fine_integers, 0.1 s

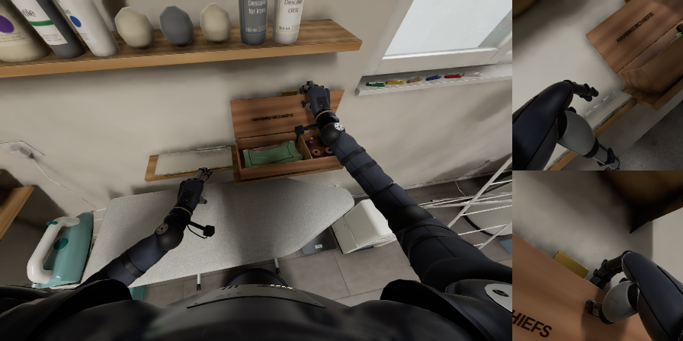R 747 -186 1224, 86 17 -48, 47 9 88, 23, tips 15 28 124, 24 66 125, 6 66 125, -10 41 65, -21 39 59. L 448 187 1042, 63 -10 -77, -76 13 -64, 96, tips 15 12 123, 24 -106 124, 6 -106 125, -10 -41 66, -21 -39 60. Base. Head 0 54. Camera 122 0 1602, 58 0 -81, 0 -100 0
74729,-18631,122399,14430,17387,10321,2347,1510,2768,12414,2406,6600,12547,649,6631,12507,-970,4059,6548,-2146,3940,5941,44828,18705,104150,-16812,19809,-7149,9600,1462,1179,12312,2405,-10578,12415,645,-10602,12519,-1025,-4051,6601,-2148,-3885,5983,0,0,0,1,9494

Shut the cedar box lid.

74200,-18794,122201,14364,17349,10321,2044,1509,2780,12414,2370,6322,12486,638,6451,12451,-971,4062,6562,-2121,3948,5922,44860,18697,104145,-16819,19821,-7126,9600,1473,1123,12298,2396,-10594,12476,643,-10623,12516,-1027,-4053,6618,-2120,-3888,5984,-1,0,-4,5,9491
